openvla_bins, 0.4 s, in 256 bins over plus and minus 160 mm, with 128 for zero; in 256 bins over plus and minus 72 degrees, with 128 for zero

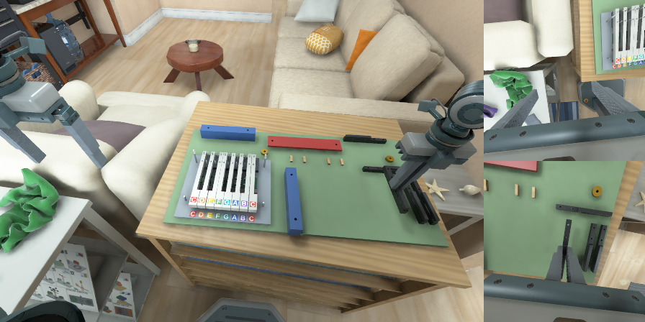R 426 62 596, -1 63 77, 100 7 -5, 10. L -366 -6 461, 0 64 77, 100 7 -6, 128. Base. Camera 587, 0 -64 -77

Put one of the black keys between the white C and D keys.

57 111 126 127 128 128 0 128 128 128 128 128 128 255 128 128 128
